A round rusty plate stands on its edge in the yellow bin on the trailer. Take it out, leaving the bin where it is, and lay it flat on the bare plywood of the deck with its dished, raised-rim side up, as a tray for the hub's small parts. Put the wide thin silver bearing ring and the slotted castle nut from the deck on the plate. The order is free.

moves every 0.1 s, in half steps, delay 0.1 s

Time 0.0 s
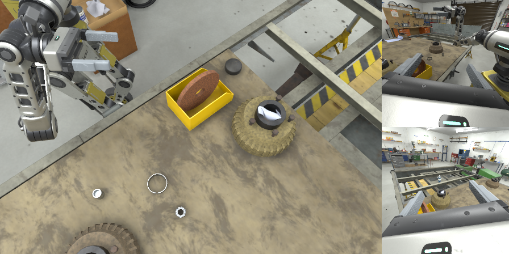C564 R456614358600507502504469405110e386679340 L479648473464507407409518537110e445686551

hold
R515510506500496507500
R537526518500492517495
R555542527499488524500
R563556533500486530500
R565566537499484534500
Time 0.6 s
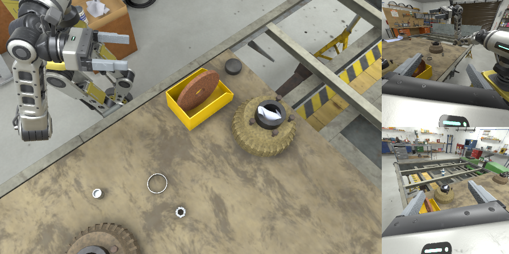C564 R464621362598520509515470406105e384675338 L479648473464507407409518537110e445686551

R562574537498482536496
R555578534498482536500e494440488
R548582529499484534500e522470497
R545586529500484533500
R543594533499482534500
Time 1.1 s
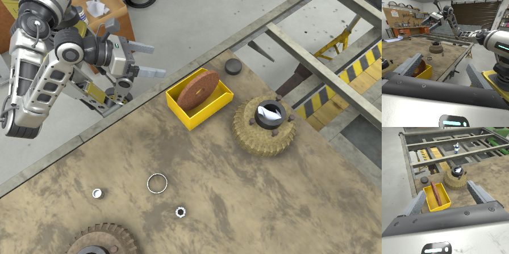C564 R479641370584550522537478410101e383661335 L479648473464507407409519536110e445686551

R540598530498482536496
R534602528499484534500
R531604526499484534500
R526606522499484534500
R521594518500486530500
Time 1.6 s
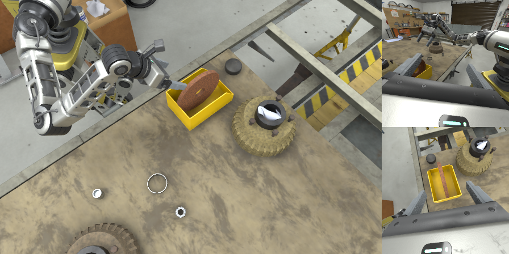C564 R489668378559574533556492417097e400669340 L479648473464507407409519537110e446686551

R515576514499490524500
R508546509499494514497
R505520504498496506497
R500504500
hold
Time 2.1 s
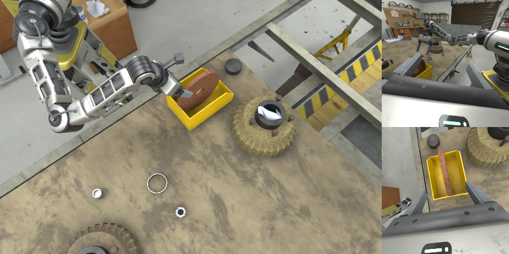C564 R492682381544582536563501422094e407673344 L479648473464507407409518537110e446686551

hold
hold
hold
R510518507501500498496
R521538516500500500489
R530556523502500501500
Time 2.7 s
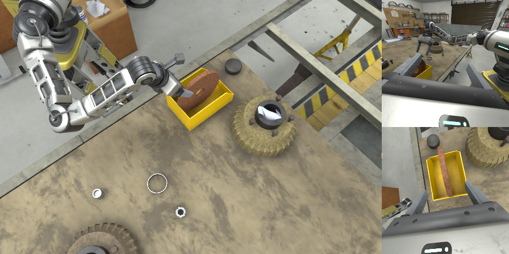C564 R493685382545582536562500422083e407674344 L479648473464507407409519537110e446686551

R535562524502500501493
R535566527
R535564527500502500496
R529554522
R522538514
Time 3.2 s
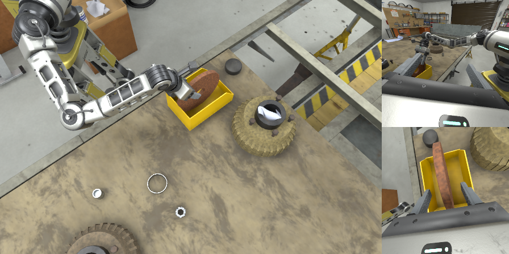C564 R502701388544582536562502422072e412680349 L479648473464507407409518537110e446686551

R511520506
R503508502
hold
R500500500500500500460
R500500500500500500460
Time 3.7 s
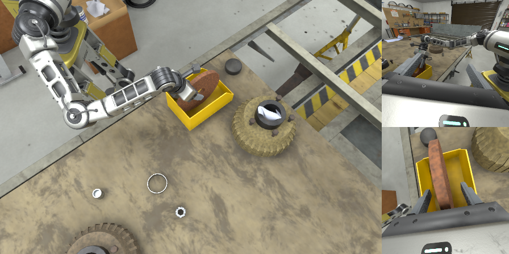C564 R504705390544582536562501422071e413682352 L479648473464507407409518537110e446686551

R500498500500500500460
R499498502500500500468
hold
hold
R500496500
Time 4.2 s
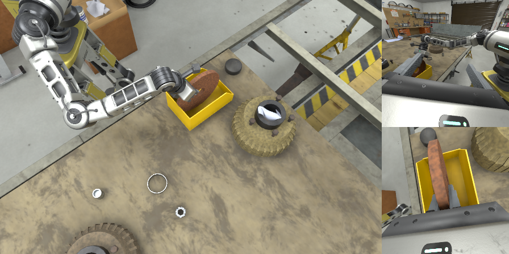C564 R504705390544582536562501421016e413682351 L479648473464507407409518537110e446686551

R502474501
R503446502
R506410502
R500390497
R494388488
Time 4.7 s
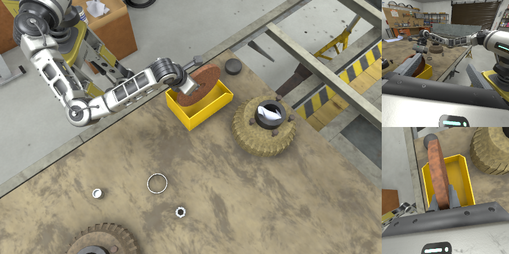C564 R504693390543583536562502422016e417678352 L479648473464507407409518537110e446686551

R486396482
R484420481
R488442483
R492470491
R497486498
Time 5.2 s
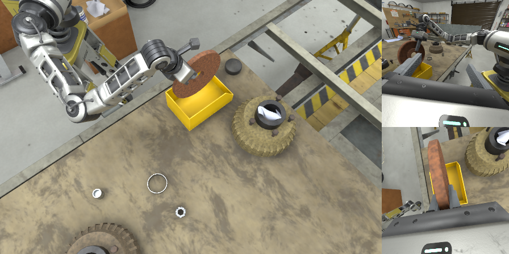C564 R501673386543583536562501422016e420669351 L479648473464507407409518537110e446686551

hold
hold
R486494485508508499500
R473494469516516499500e464518481
R461494458517520500500e451516473
R460496457519522502500
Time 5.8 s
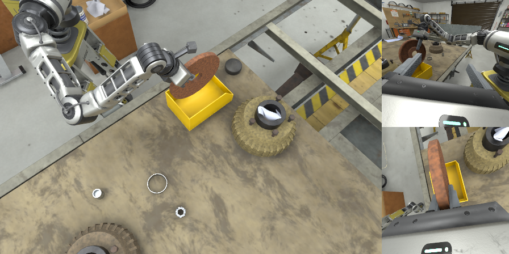C564 R499673382545581538557506418016e416670348 L479648473464507407409518537110e446686551

R458498453520526503500
R456498452523528502500
R455500453523528502500
R457502455522528504500
R459504454522528504500
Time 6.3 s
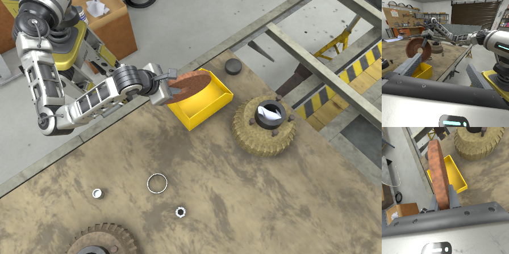C564 R488674370552575541536524410016e399671340 L479648473464507407409518537110e445686551

R463504457523528502500
R465504461523528502500
R467504465522526504500e436478489
R470506467520526503500e453506499
R471508468523528502500e461536508
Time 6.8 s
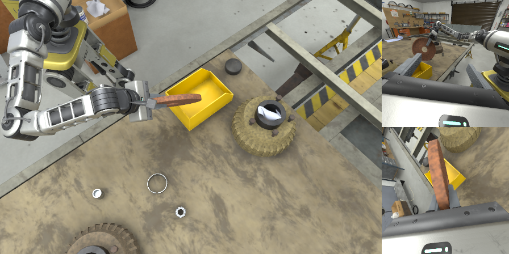C564 R478677359559570541511544411016e379666335 L479648473464507407409518537110e446686551

R473510467523528502500
R473514467523530502500
R475516471524530501500
R476518472524530501500e470546520
R478520476524530501500e470538520
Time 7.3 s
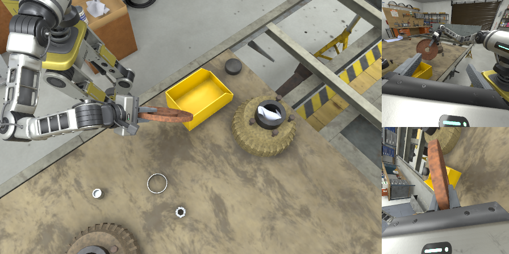C564 R471682351566565538486561422016e370678339 L479648473464507407409518537110e445686551

R483522480523530502500e476540522
R485526484525528504500
R488528486524528501500
R489532492524528501500
R492534494523528502500
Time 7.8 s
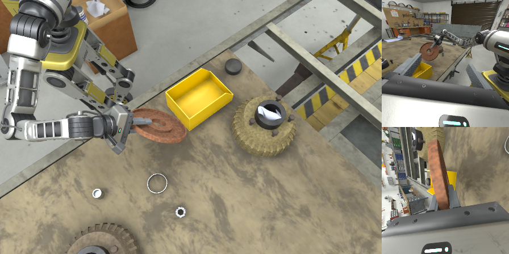C564 R466690346573560532464574443016e363688344 L479648473464507407409518537110e445686551

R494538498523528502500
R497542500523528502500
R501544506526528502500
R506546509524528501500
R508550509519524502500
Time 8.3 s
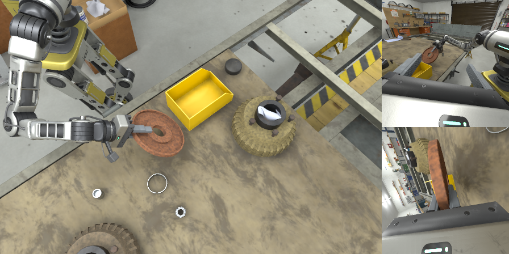C564 R465702345578558524449581472016e358696351 L479648473464507407409518537110e446686551

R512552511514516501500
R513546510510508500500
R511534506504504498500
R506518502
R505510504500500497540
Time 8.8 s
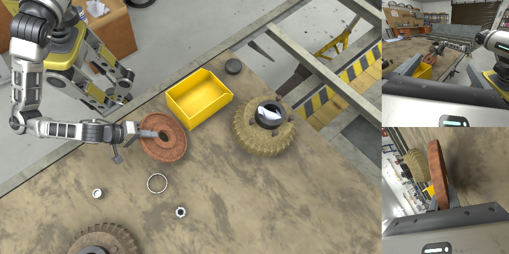C564 R469715347580557520444582489016e358702356 L479648473464507407409518537110e446686551

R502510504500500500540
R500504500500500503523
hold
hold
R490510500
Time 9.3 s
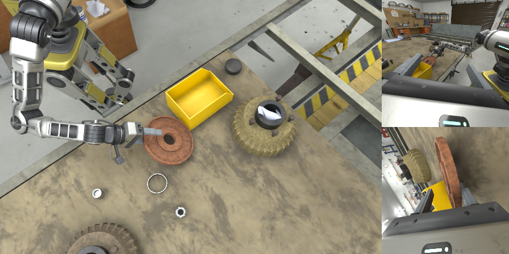C564 R469717347580557519444582489060e358703357 L479648473464507407409518537110e445686551

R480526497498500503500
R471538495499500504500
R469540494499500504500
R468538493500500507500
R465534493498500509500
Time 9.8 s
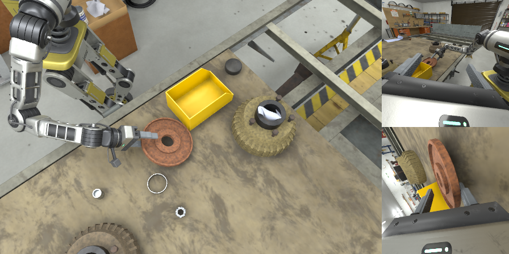C564 R464724347579558519443581489060e354704360 L479648473464507407409518537110e445686551

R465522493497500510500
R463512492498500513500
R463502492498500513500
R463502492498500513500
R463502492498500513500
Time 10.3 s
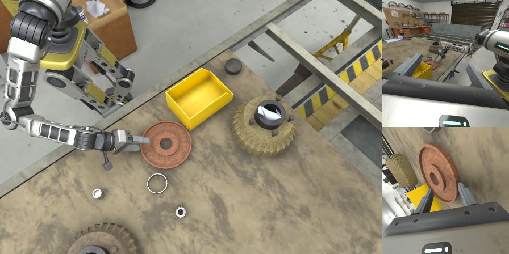C564 R455729344573566518435575487060e348702360 L479648473464507407409518537110e445686551

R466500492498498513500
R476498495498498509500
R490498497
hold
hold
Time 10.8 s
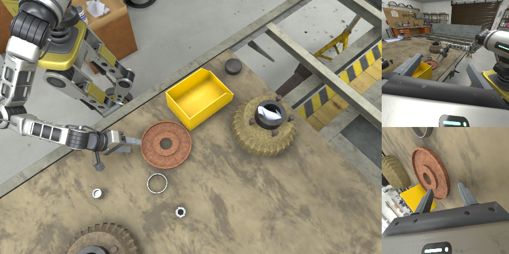C564 R448729343567572517429569485060e344699359 L479648473464507407409518537110e445686551

R496476499
R494454498497500500504
R500446487489498504500
R508456476481494508505
R515478466474492511500
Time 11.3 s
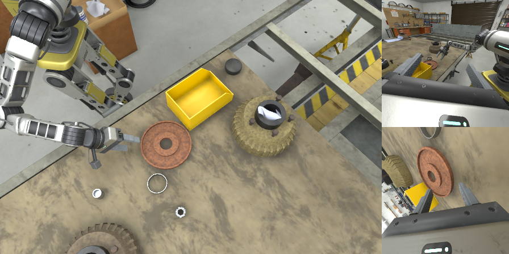C564 R447722342566574515428568483064e344696357 L479648474464507407409519537110e445686551

R521498463469492511505
R523510463468490513500
R526512462468490513505
R526512462469492511500
R526512462467492510505
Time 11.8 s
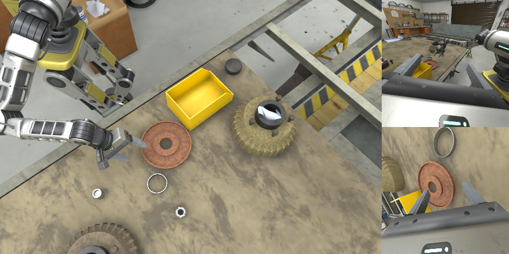C564 R453721332556583499424551460079e352687347 L479648473464507407409518537110e445686551

R525512464468490513500
R525510464468490513505
R525510464469492511500
R525510464469492511505
R526510462468490513500
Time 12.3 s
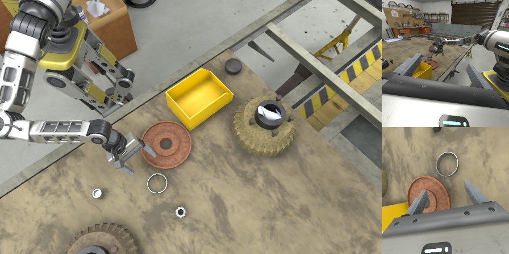C564 R459724323548585478424528442089e361677339 L479648473464507407409518537110e445686551

R525508464469490511504
R521506466473492509500
R516506472477494508500
R511504486486496505500
hold
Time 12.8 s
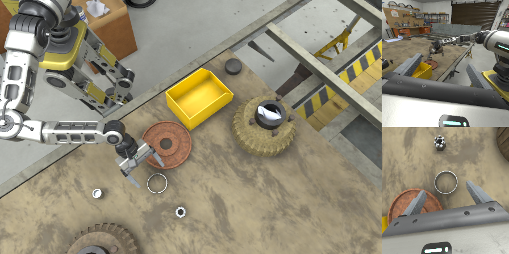C564 R465726313542581459427504432098e371671336 L479648473464507407409518537110e445686551

hold
hold
R509512492500500500489
R518524483500500500488
R519534484
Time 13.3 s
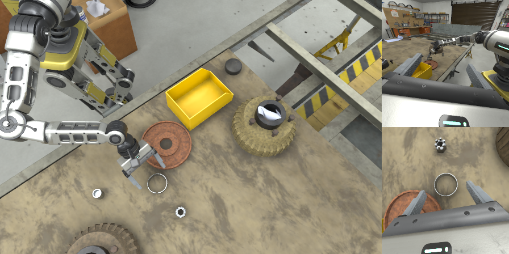C564 R466727312542581458428502431096e372674337 L479648474464507407409519537110e445686551

R514538488
R509536492
R508528493
R504516495
R501506498
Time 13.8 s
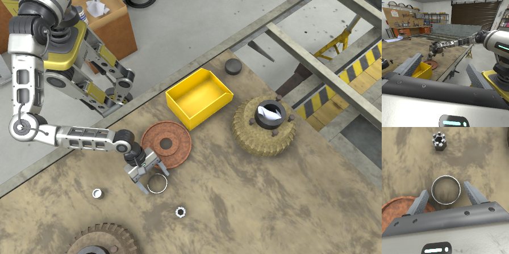C564 R470735309542581458428502431086e376682340 L479648473464507407409518537110e445686551

hold
R500500500500500500460
R500500500500500500460
R500500500500500500460
R500498500500500500490
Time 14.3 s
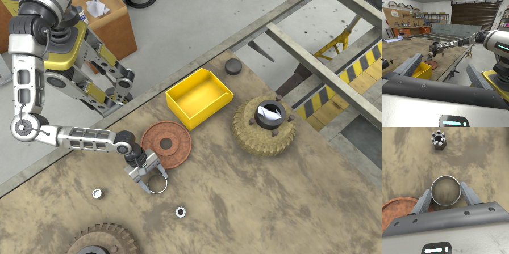C564 R470736309542581458428502431070e376682340 L479648473464507407409518537110e445686551

R500494500500500500490
R500474503500500500490
R502454507
R501446508
R501452508
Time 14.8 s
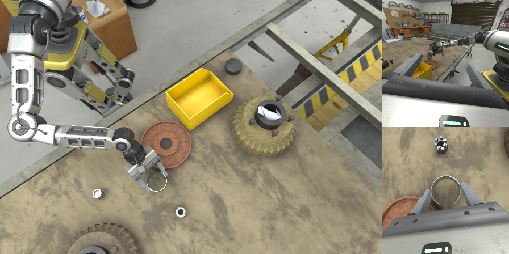C564 R470730310542581458428502431070e376680339 L479648473464507407409518537110e445686551

R501472506
hold
hold
hold
R505498526500498500500
R509496554500494500500
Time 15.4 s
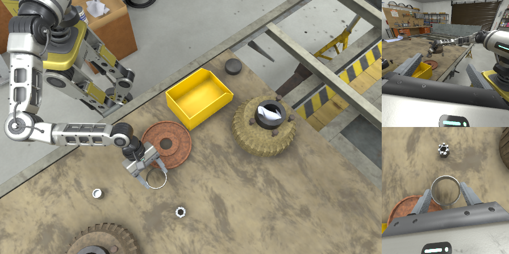C564 R471725310542581458428502431070e376677338 L479648473464507407409518537110e445686551

R513496582500490500500
R516498598500488500500
R518498606500488500500
R517498603500488500500
R515510589500490500500
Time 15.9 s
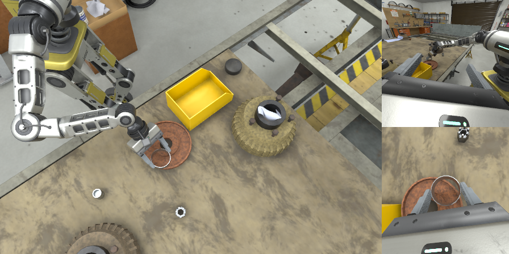C564 R474724332545581462434502425070e378682340 L479648473464507407409518537110e445686551

R513522570501492498500
R507532540501494498500
R501532516
R500524503
R500510500500500500518
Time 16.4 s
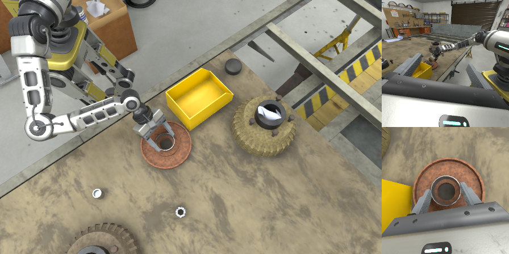C564 R477730347548580465438502421070e382689344 L479648473464507407409518537110e445686551

R500502500
hold
hold
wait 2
R500500500500500500522
R501504498
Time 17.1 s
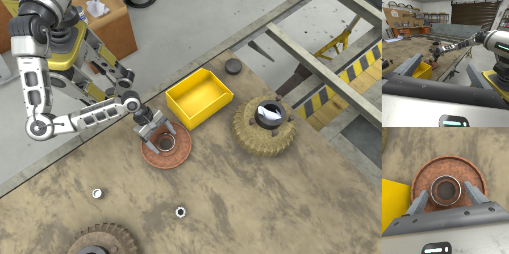C564 R477731347548580465439502421088e382690344 L479648473464507407409518537110e445686551

R501512498
R502520497
R501516498
hold
hold
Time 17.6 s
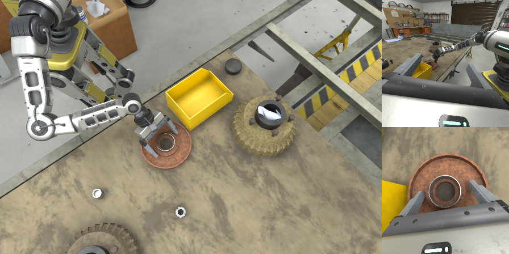C564 R477734347548580465438502421110e382691345 L479648473464507407409518537110e445686551

R500500500500500500460
R500500500500500500460
R500500500500500500460
R500500500499500502490
R498500499499500502490
R488500499499500502490
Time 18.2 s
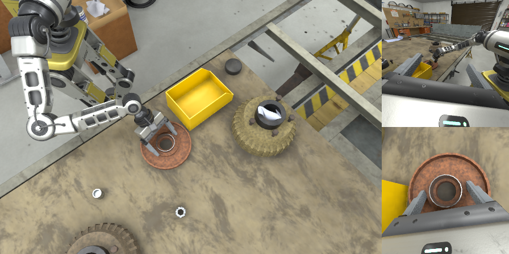C564 R477734347548580465439502421098e382691345 L479648473464507407409518537110e445686551

R476500499
R468500499
R468500499
R477498500
R487498500500500500512
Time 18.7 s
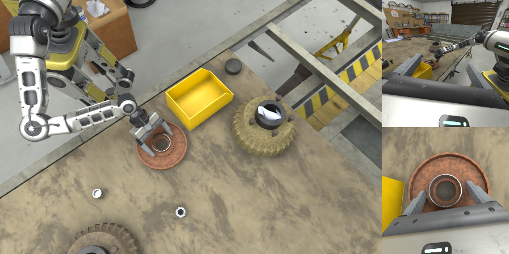C564 R472735347548580465439502421098e377688343 L479648473464507407409518537110e445686551

hold
hold
R500500500
hold
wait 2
R496472502
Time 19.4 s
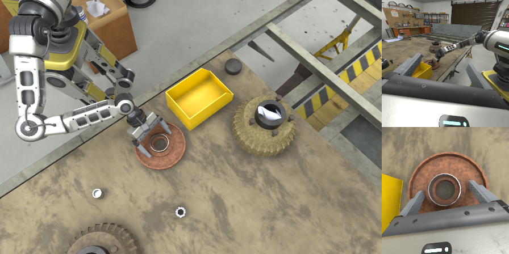C564 R470734347548580465439502421110e376687342 L479648473464507407409518537110e445686551

R494446498500500500493
R503444470
R515462434498502499486
R526480407
R530494397497500498490
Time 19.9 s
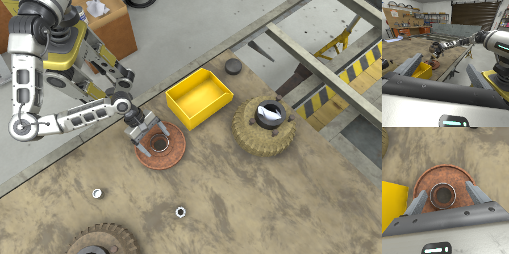C564 R471724340548580464438502421094e375680339 L479648474464507407409518537110e445686551

R531500393
R531502393498500496491
R532502394498502496500
R531502396497502498492
R531502396497500498500
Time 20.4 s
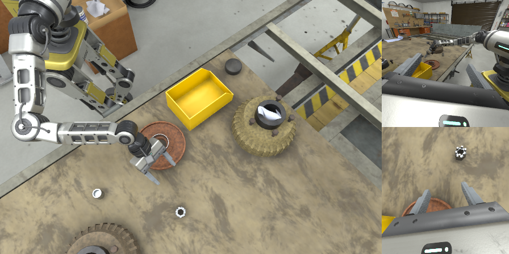C564 R479724312550578463438502422075e380680339 L479648473464507407409518536110e445686551

R530504400497500498495
R524504418497502498500
R519502442
R510500470498500499500
R504500491
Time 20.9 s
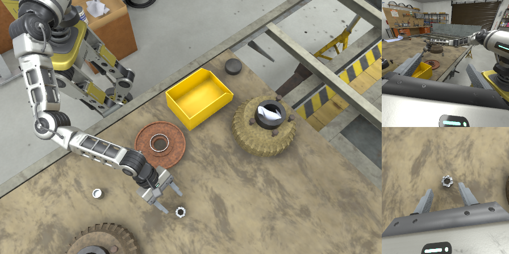C564 R486724289551577461437502422062e393682342 L479648473464507407409518536110e445686551

hold
hold
R512524491
R522546481
R526552479
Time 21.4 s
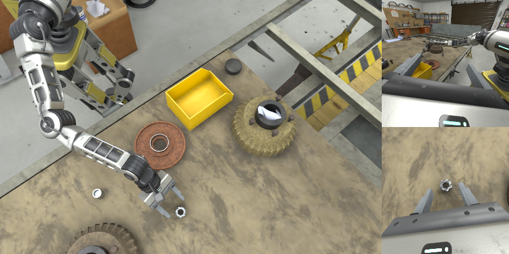C564 R488727286551576461437502422062e396682343 L478648474464507407409519537110e445686551

R520544483
R512526491
hold
hold
R500498500500500500460
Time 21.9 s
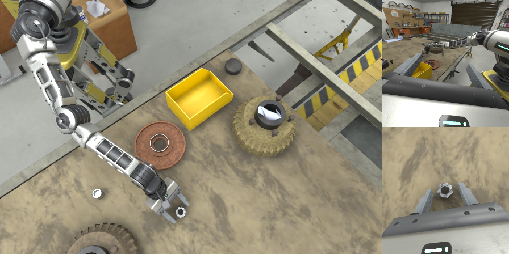C564 R492735283551576460437502422062e406683348 L479648473464507407409518537110e445686551

R500500500500500500460
R500500500500500500460
R500500500500500500465
R500496500
R499476504
R497454508
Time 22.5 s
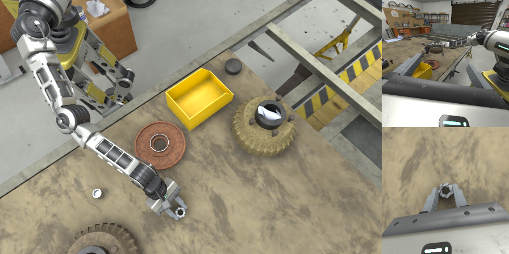C564 R492735283551576460437502422035e406683348 L479648473464507407409518537110e445686551

R497446508
R497452508
R499470504
hold
hold
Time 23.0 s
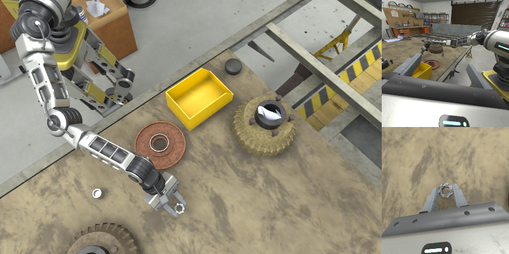C564 R491724285551576460437502422035e401681345 L479648473464507407409518537110e445686551

hold
R493500522
R485498546
R477500570
R474500583
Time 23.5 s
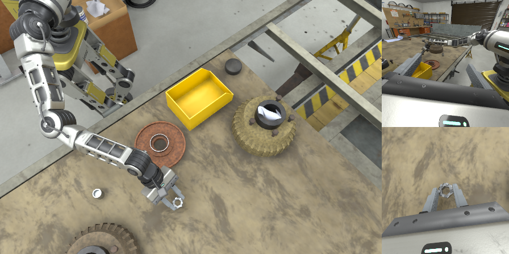C564 R489723292551576460437502422035e397682343 L479648473464507407409518537110e445686551

R473500592500502500500
R473500595
R473500595
R473500592
R474504588
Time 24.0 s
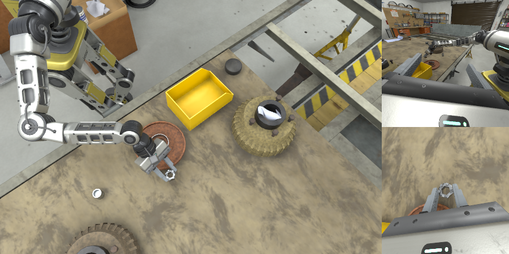C564 R482724316551576460436502423035e382681340 L479648473464507407409518537110e446686551

R475510579
R485522554
R493532525
R500536507
R500530503
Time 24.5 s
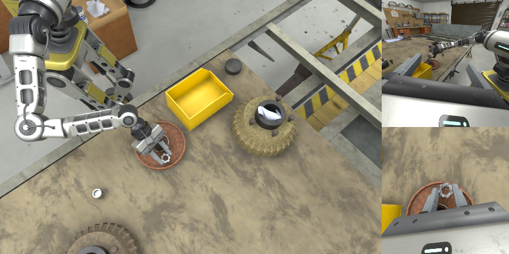C564 R477729330551576460436502423035e378683340 L479648473464507407409518537110e446686551

R500518500
R498510499500500500511
R500504500
hold
hold
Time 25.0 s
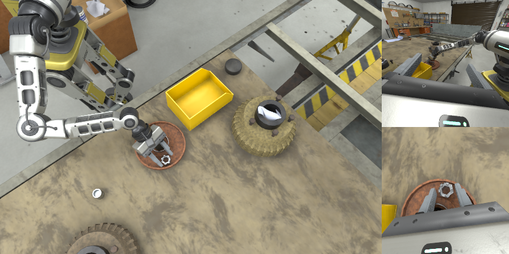C564 R478733331551576460436502423046e378685342 L479648473464507407409518537110e445686551

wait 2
R495480504
R491456506500500500508
R488432506
R488418509500500500515
R491410508
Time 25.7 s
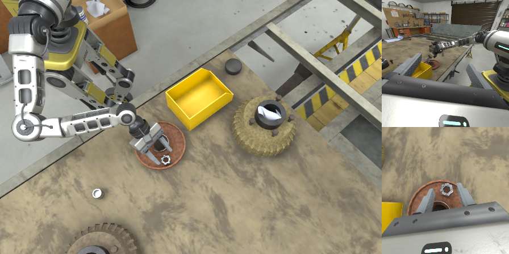C564 R476724332551576460436502423054e377680339 L479648473464507407409518537110e445686551

R492408507500500500518
R492410507
R490418507500500500526
R488446509
R487476510
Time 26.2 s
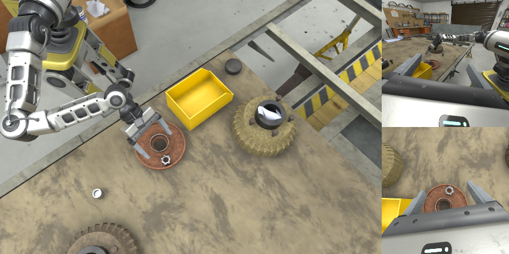C564 R473701334551576460436502423110e377669336 L479648473464507407409518537110e445686551

R491494508
hold
hold
hold
hold
